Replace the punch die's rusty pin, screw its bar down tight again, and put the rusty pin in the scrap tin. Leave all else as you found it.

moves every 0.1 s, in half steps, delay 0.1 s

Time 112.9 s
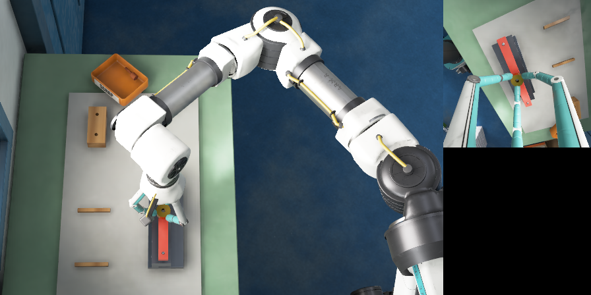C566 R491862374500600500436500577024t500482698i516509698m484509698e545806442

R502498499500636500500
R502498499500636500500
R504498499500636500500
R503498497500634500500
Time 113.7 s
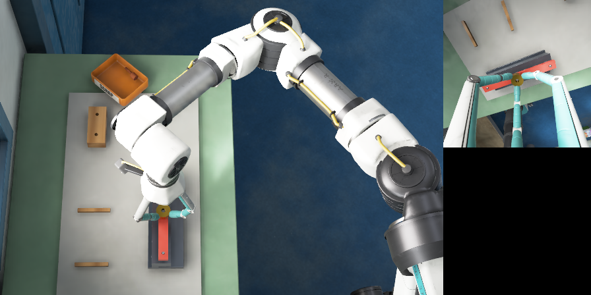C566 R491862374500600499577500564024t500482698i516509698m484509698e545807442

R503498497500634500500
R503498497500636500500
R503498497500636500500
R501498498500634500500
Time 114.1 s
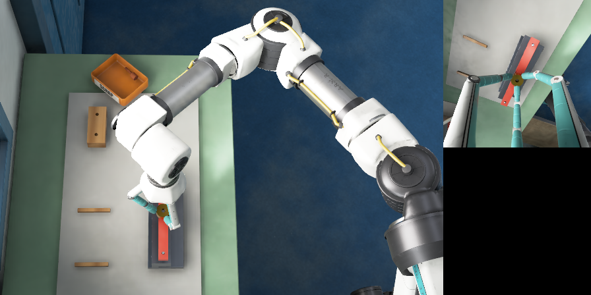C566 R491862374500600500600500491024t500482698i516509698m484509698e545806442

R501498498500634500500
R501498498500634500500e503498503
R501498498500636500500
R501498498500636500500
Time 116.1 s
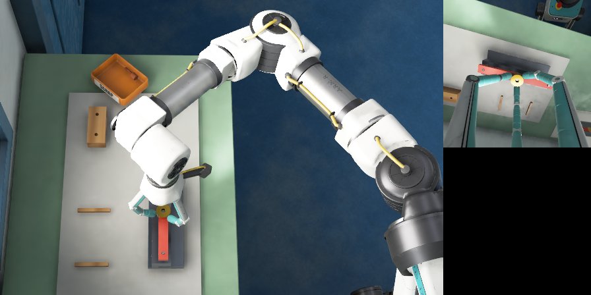C566 R491862374500600500483500401029t500479699i518511699m482510698e545808442

R504496499501364502500
R504496499501364502500t500499500i502501500m498501500
R502498499500364500500t500498500i502502500m498501500
R501498498500364500500t500498501m498502501
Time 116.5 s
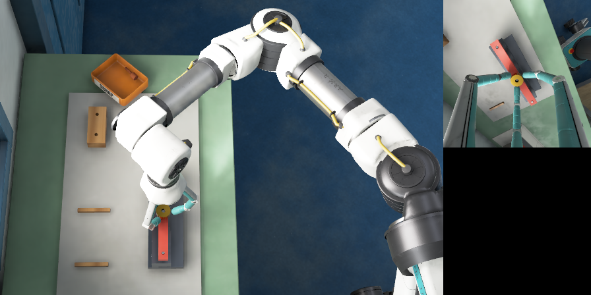C566 R491862374500600500558500419032t500478699i520511699m480511699e545807442

R501498498500364500500t500498501i502501500
R501496498500364500500
R504496499500364500500t500499500
R502496499500362500500
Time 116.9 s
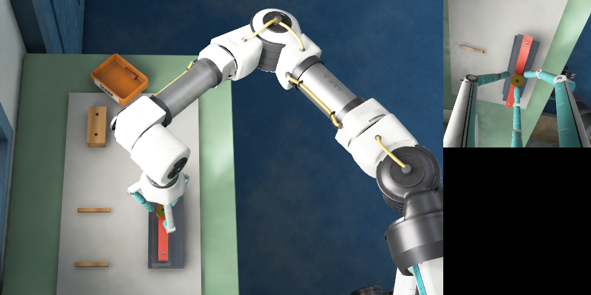C566 R491862374500600500597500475037t500475700i522512699m478513699e545807442

R502498499500362500500e506492507
R501498498501364502500
R501498498501364502500
R503496497500364500500
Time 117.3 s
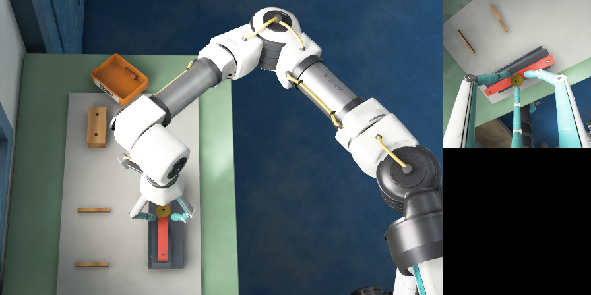C566 R491862374500600500585500552038t500475699i522512699m478513699e545806442

R504496499500364500500
R503498497500364500500
R501498498500364500500
R501498498500364500500
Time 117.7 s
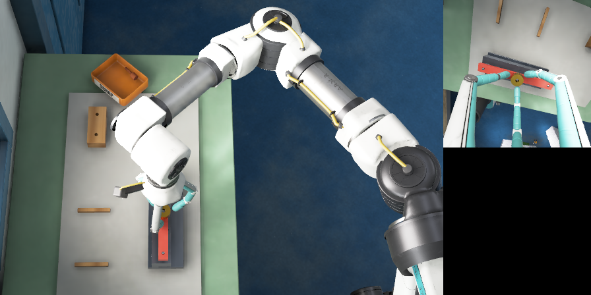C566 R491862374500600500513500599038t500475699i522512699m478513699e545806442

R501498498500364500500
R502498499500364500500
R502496499500362500500e505492505
R502496499500362500500
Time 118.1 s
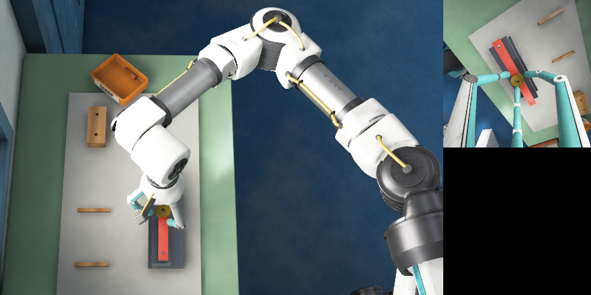C566 R491862374500600500438500579038t500475699i522512699m478513699e545806442

R501496498500364500500
R503498497500364500500
R503498497500364500500
R503498497500370500500
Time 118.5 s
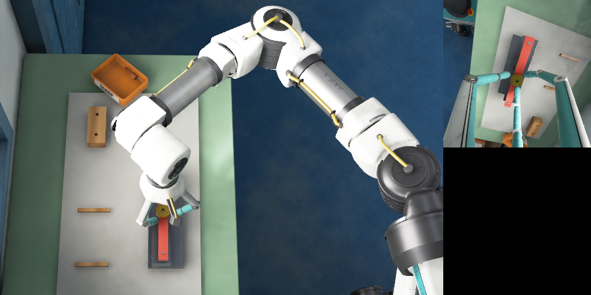C566 R491862374500600500402500520038t500475699i522512699m478513699e545805443

R502498499500408500500
R502498499500450500500
hold
hold
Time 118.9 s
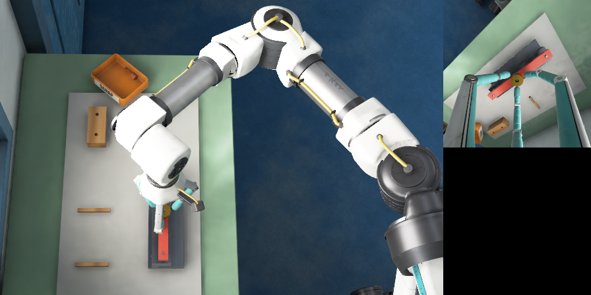C566 R491862374500600500407500462038t500475699i522512699m478513699e545805443

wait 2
R503496497502502499500t500505500i496498500m504497500
R503496497500504500500
R501494498500504500500t500505500i496498500m504497500
R501496498500508500500t500504500i496498500m504498500
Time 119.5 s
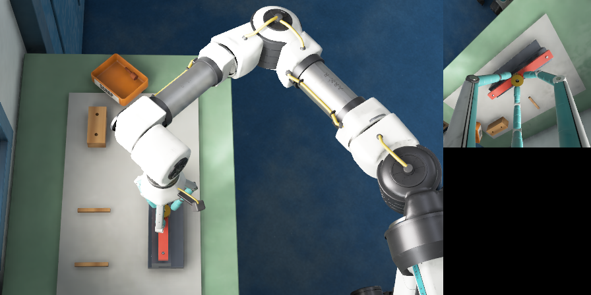C566 R491862374500600500408500461031t500479699i519511699m481511699e545805442

R501496498500520500500t500503499i496498499m505497499
R501496498500540500500t500508497i490494497m511494496
R501496498500576500500t500513495i484491494m517490493
R503496497500610500500t500514496i484492494m517490493
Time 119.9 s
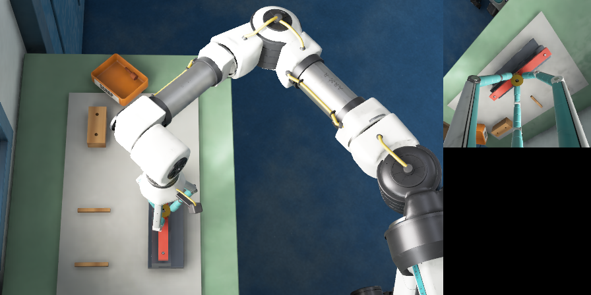C566 R491862374500600500404500471026t500481699i517509699m483510700e545805442

R503496497500632500500t500513496i484492494m516489494e502496501
R501496498500640500500
R501496498500642500500t500512496
R501496498500642500500
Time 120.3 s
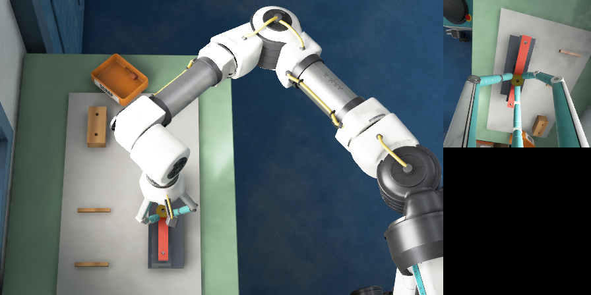C566 R491862374500600500408501539024t500482699i516509699m484510699e545805442

R501496498502644499500t500513496i483491494m517488493
R501496498502644499500
R503496497500644500500
R504496499501642502500t500514495i482490493m519487492
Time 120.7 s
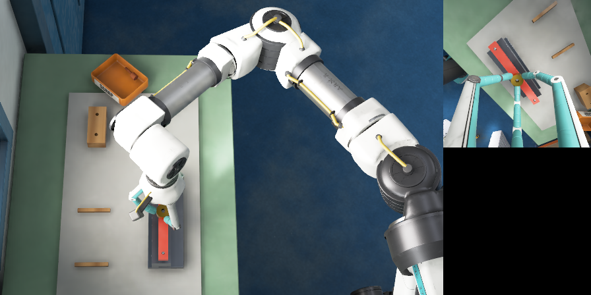C566 R491862374501600500467500594024t500482699i516509699m484509699e544806442

R504496499501642502500t500515495i481490492m520487491e505496503
R503496497500644500500t500513496i483491494m517488493
R501496498500644500500t500512496i484492494m516489493
R501496498500644500500t500511497i485492494m515489494
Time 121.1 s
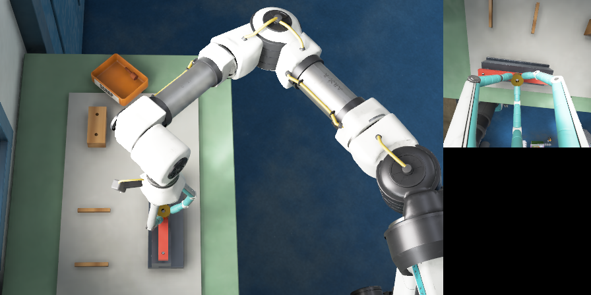C566 R491862374500600500547500588024t500482698i516509699m484509699e545806442

R503496497500642500500
R503496497500642500500t500513496i482491493m517488493
R503496497500644500500t500511497i484492494m515489494
R503496497500644500500e502498501
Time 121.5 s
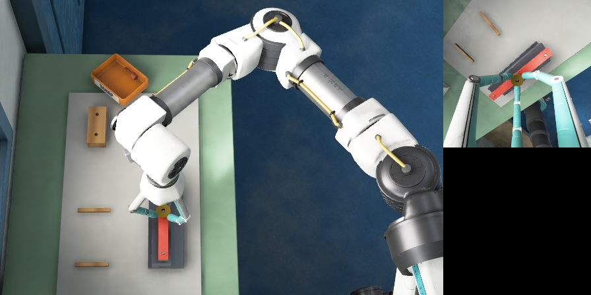C566 R491862374500600500594500534024t500482699i517509699m484509699e545807442

R503496497500644500500t500512496i483492494m516488493
R501496498500642500500t500514495i481491492m518487492
R501496498500642500500t500513496i483492494m515489494
R501496498500644500500
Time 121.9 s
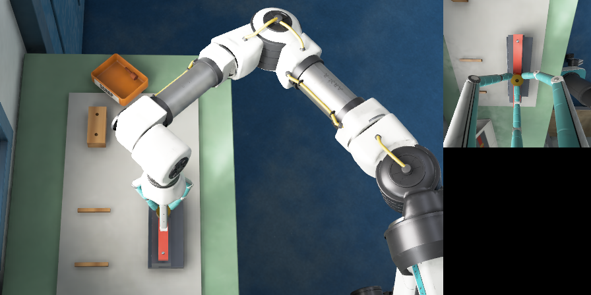C566 R491862374500600500588500453024t500481699i516509699m484509699e545807442

R501496498500644500500t500512496
R501496498500644500500t500514496i481491493m518487493
R501496498500644500500t500516495i478489492m520486491e503498503
R501496498500636500500t500517494i477489491m522485490
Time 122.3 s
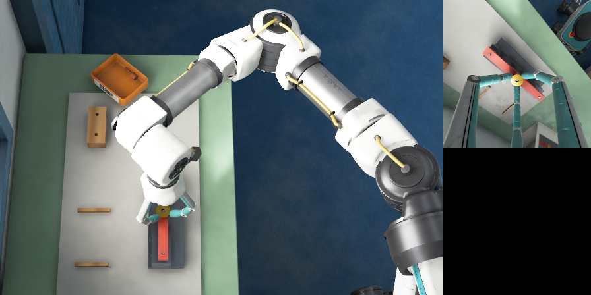C566 R491862374500600500514500401024t500482699i516509699m484509699e545808442

R501496498500596500500
R501496498500552500500i478489491
Rt500511497i485493495m514490494
Rt500513496i483491493m517489493
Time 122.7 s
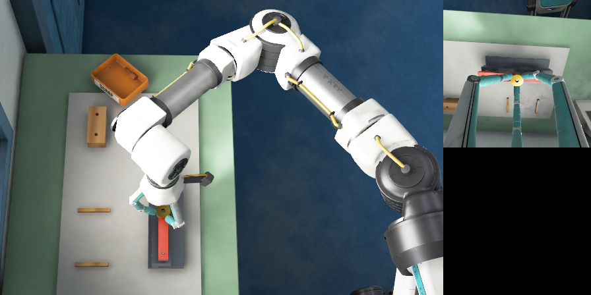C566 R491862374500600500456500410024t500482698i516509698m484509699e544807442

Rt500511497i485493495m515490494
hold
R504496499500498500500t500506499i492496498m507495498
R504496499500494500500t500501500i499500500m501500500
R504496499500470500500t500499500i501500500m499501500
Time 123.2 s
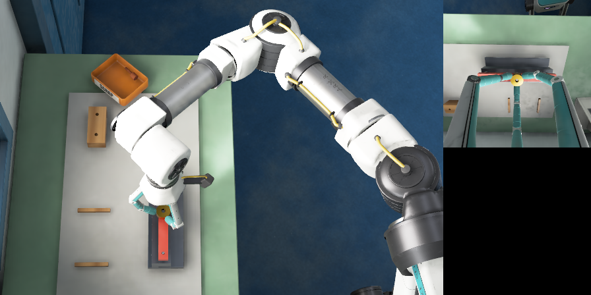C566 R491862374500600500453500412025t500481699i516509699m483509699e544807442

R501496498500428500500t500499500i501501500m499501500
R501498498500392500500t500498499i502501499m499501499
R501498498500372500500t500497500i502501500m498501500
R504498499500366500500i502501500m498501500
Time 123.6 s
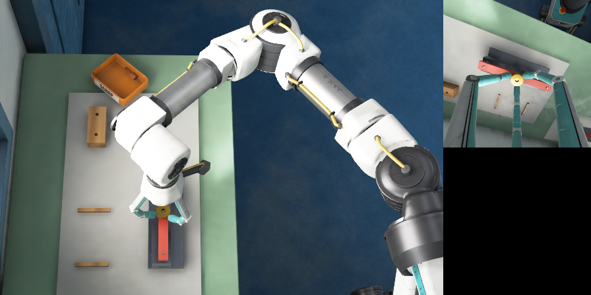C566 R491862373500600500484500401029t500479699i518510699m482510699e545807442

R504496499500364500500i502501500m498501500
R504496499500364500500t500499500i502501500m498502500
R501498498501364502500t500498500e505492505
R501498498501364502500
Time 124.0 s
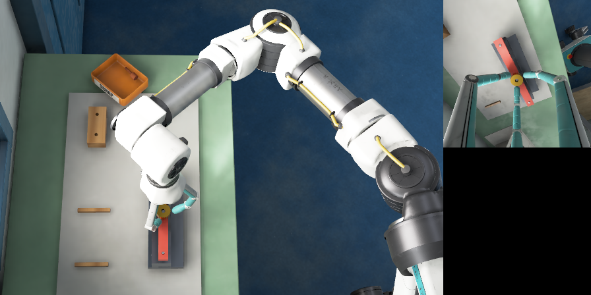C566 R491862374500600500558500419034t500477699i520512699m479511699e545807442

R501498498501364502500i501501500
R504498499500364500500i501501501
R502498499500364500500
R502498499500364500500
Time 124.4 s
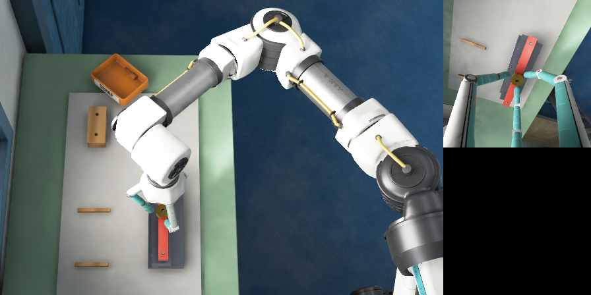C566 R491862373500600500600500494037t500475699i522513699m479512699e545806442

R501496498500364500500
R501496498500362500500
R501498498500362500500
R504498499500364500500e505492505
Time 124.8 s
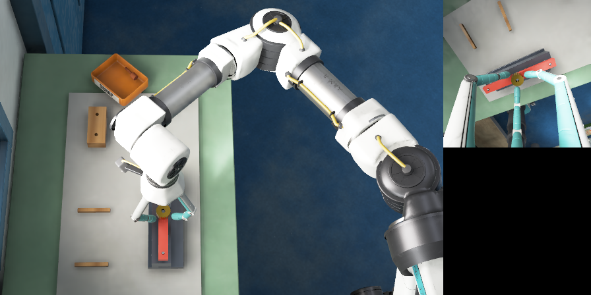C566 R491862373500600500574500568038t500475699i522513700m479512699e545807442

R504498499500364500500
R504496499501364502500
R501496498500364500500
R501498498500364500500
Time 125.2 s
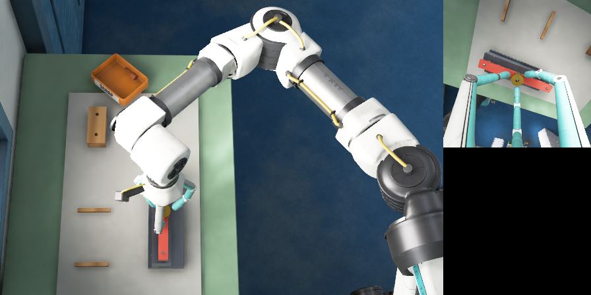C566 R491862374500600500503500600038t500475699i522513700m479512699e545806442

R501498498500364500500
R501498498500364500500
R502496499500364500500
R501496498500364500500
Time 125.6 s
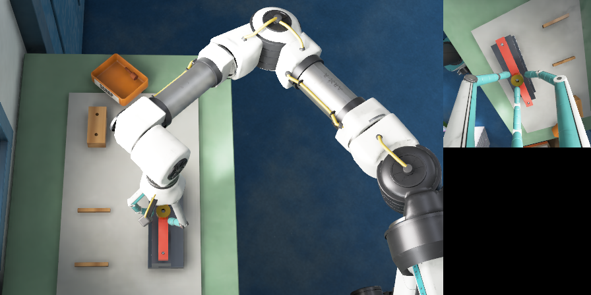C566 R491862374500600500438500579038t500475699i522513700m479512699e545806442

R501496498500364500500
R504498499500362500500e505492505
R504498499500362500500
R504498499500386500500
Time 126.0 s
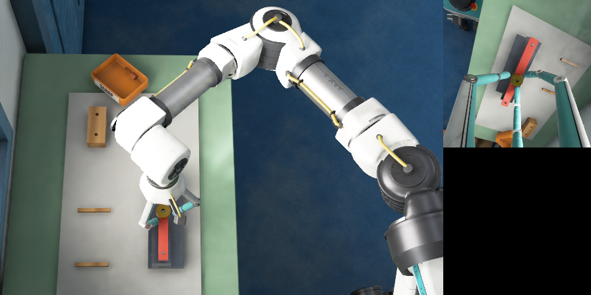C566 R491862374500600500400500501038t500475699i522513700m479512699e545805442

R501498498500430500500
hold
hold
hold
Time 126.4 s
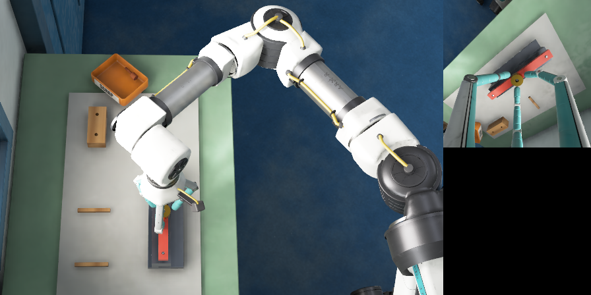C566 R491862374500600500408500461038t500475699i522513700m479512699e545805443

hold
R504496499500502500500t500502501i497498500m502499501
Rt500504501i495497500m504498501
R504496499500504500500t500504500m504498500
R501496498500508500500t500506500i496497500m505497500
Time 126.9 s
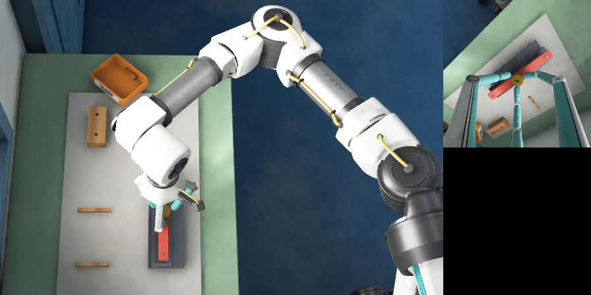C566 R491862374500600500408500462033t500477700i519511700m480512700e545805443

R501496498500522500500t500506499i493496498m507496498
R501498498500540500500t500511496i486492494m515491494
R503498497500576500500t500516494i480489492m520488492
R503498497500608500500t500514495i481490493m518489493
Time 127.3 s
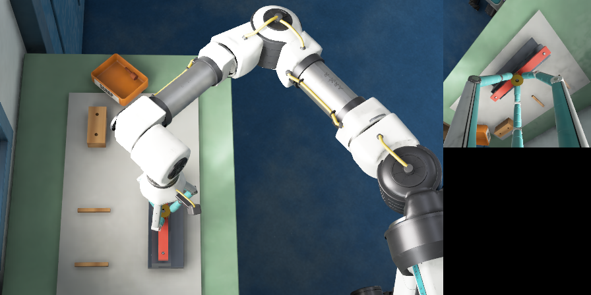C566 R491862374500600500403500476025t500481699i517509699m484510699e545805443

R503496497500630500500t500515495i479490492m519487492
R501496498500640500500i478489491m520486491
R501496498500642500500t500516495i477489491m521485491
R501496498500644500500e502498501
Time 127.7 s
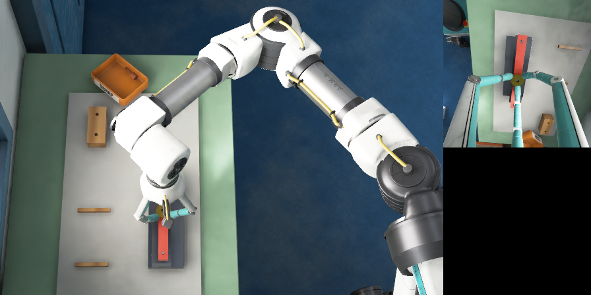C566 R491862374500600500412500548024t500482699i516509699m484510699e545806442

R502496499500644500500t500517494i476488490m522485490
R502496499500644500500
R504496499500642500500
R503496497502642499500
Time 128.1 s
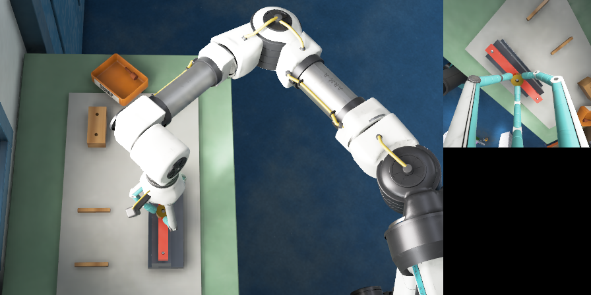C566 R491862374501600499477501597024t500482698i516509699m485510699e545806442

R503496497502642499500
R503496497502644499500e503498503
R504496499501644502500
R504496499501644502500
